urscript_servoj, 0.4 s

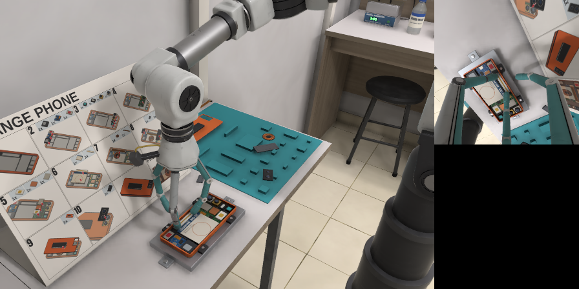R joints 79 -7 -106 70 -96 72 -39, 428 211 34, 0 0 -100, 46 -89 0, 47, tips 0 -30 200, 26 15 199, -26 15 199. Torso joints 435. Base. Camera 50 680 626, 43 -70 -56, -84 -54 3
servoj([1.3752, -0.1144, -1.8556, 1.2136, -1.6808, 1.2545, -0.6750])
rq_move(186)
set_thumb([0.000, -0.030, 0.200])
set_index([0.026, 0.015, 0.199])
set_middle([-0.026, 0.015, 0.199])
set_torso([0.435])
set_base([0.000, 0.000, 0.0000])

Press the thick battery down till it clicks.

servoj([1.3877, -0.1121, -1.8563, 1.2749, -1.6868, 1.2630, -0.6171])
rq_move(185)
set_thumb([0.000, -0.031, 0.200])
set_index([0.027, 0.015, 0.199])
